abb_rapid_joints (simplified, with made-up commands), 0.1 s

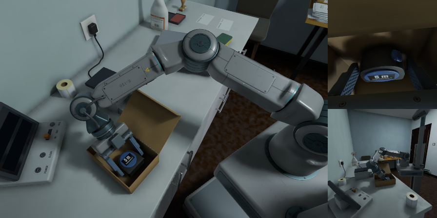R joints -18 74 66 72 149 -91 62, 334 442 25, -61 -19 -77, 29 -96 1, 78. Torso joints 547. Camera 63 499 625, 51 -35 -79, -56 -83 1
MoveAbsJ [-18.4,74.4,66.2,72.5,148.9,-90.9,62.2], v10, fine, tool0;
g_MoveTo 77.6;
Set_torso [546.7];

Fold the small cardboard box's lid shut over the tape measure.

MoveAbsJ [-17.7,72.2,67.3,73.0,150.1,-92.0,62.7], v100, fine, tool0;
